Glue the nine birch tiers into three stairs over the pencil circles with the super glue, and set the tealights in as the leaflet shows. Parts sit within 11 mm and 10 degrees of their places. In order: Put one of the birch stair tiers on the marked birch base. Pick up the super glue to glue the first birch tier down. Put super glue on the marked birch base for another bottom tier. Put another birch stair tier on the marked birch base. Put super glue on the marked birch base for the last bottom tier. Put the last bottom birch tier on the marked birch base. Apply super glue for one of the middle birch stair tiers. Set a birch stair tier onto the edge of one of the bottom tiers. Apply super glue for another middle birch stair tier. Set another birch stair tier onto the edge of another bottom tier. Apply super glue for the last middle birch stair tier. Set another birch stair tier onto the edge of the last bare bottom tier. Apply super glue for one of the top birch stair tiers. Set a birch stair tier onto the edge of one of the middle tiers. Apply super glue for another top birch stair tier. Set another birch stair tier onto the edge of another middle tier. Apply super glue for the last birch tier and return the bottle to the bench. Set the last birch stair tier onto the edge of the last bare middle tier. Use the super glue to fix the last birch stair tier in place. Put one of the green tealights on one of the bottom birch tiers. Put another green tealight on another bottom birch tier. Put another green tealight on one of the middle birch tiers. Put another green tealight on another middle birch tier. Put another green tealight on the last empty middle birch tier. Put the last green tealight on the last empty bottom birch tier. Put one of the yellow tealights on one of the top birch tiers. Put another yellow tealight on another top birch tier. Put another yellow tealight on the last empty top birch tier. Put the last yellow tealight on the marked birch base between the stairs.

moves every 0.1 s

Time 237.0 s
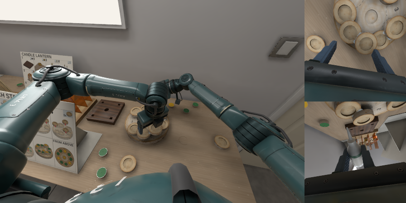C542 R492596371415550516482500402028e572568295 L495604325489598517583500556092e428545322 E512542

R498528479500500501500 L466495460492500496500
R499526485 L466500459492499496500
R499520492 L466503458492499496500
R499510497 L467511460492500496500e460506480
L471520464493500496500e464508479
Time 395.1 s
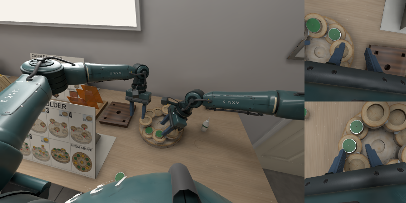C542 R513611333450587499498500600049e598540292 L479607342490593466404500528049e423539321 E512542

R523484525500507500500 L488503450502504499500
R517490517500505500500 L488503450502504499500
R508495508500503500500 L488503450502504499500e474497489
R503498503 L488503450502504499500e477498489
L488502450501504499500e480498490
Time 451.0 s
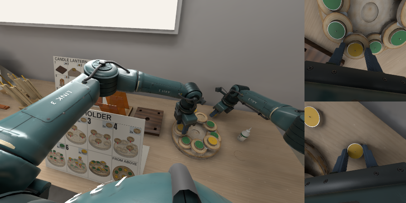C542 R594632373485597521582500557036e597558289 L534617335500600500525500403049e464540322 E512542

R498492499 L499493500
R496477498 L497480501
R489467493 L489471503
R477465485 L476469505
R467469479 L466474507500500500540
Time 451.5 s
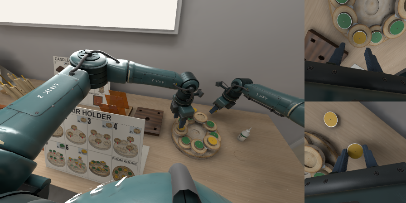C542 R587619369486597522582500557036e605552285 L527605337500600501525501403049e457534323 E512542

R461473477 L459480509500500500540
R460477476 L458485510499500500540
R459479475 L459487510499500501540
R464487478e505489497 L465490508500500501540
R473499483 L475493506500500500533e478494497
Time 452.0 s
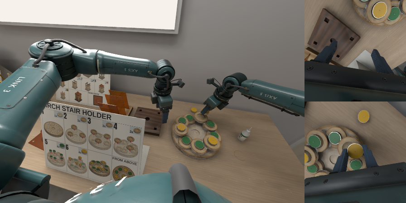C542 R568608356486597521582500557036e613544280 L507597341500600501525501403090e437528324 E512542

R484505490 L486496504e489495498
R493504496 L495498502
hold
hold
hold
R500506501
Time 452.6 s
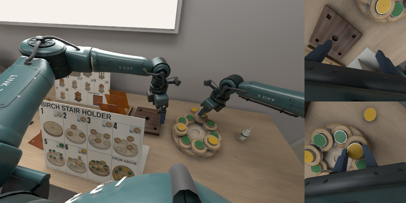C542 R565610354485597521582500557036e612544280 L505597341500600500525500403110e434526323 E512542

R499512502
R499512501 L500500500
R500508500
R501504500
hold
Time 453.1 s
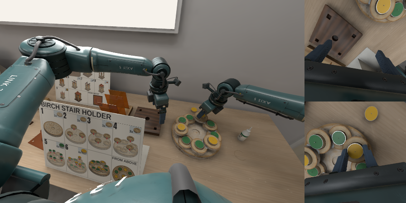C542 R565614355485597521582500557036e612546281 L505597341500600500525500403110e434526323 E512542

hold
hold
R500500500500500500515
R500500500500500500513
hold
hold
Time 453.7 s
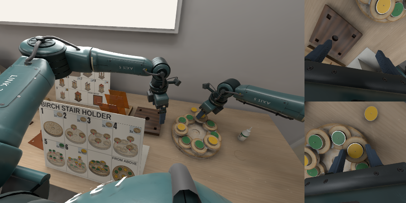C542 R565614355485597521582500557049e612546281 L505597341500600500525500403110e434526323 E512542

R500493502500502500500
R500480506500506500500
R500475514500513500500
R501481524499522499500
R501490531498529499500
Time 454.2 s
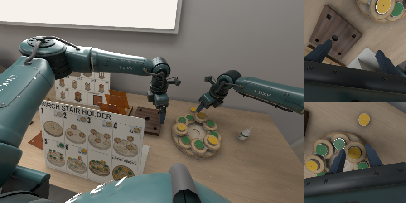C542 R565606360490597523591500541049e608542284 L505597341500600500525500403110e434526323 E512542

R501496533499531499500
R502502532500531499513
R502508533502531499500
R502519530502528499500
R501533523502523499500
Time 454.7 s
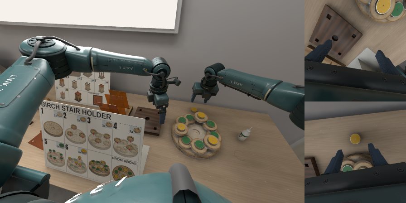C542 R566609377503597524599500487062e591544295 L505597341500600500525500403110e434526323 E512542

R501537515502515500500
R500532507
R501521502
R500510500501500499500
hold
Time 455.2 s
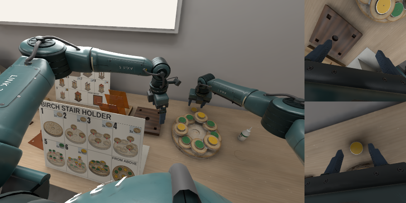C542 R566622381507597525596500473062e583552297 L505597341500600500525500403110e434526323 E512542

R500500500500500500500
hold
R500500500
R500506499
R500516499
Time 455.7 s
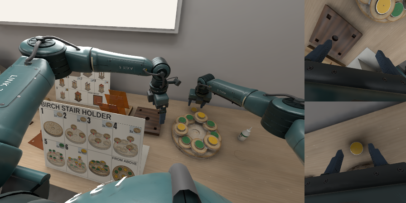C542 R566623381507597525596500473062e583552297 L505597341500600500525500403110e434526323 E512542

R501522499
R500521499
R500514500
R500507500
R500501500
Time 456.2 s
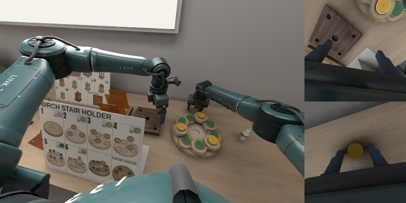C542 R566631381507597525596500473062e580557297 L505597341500600500525500403110e434526323 E512542

hold
R500500500500500500463
R500500500
hold
hold
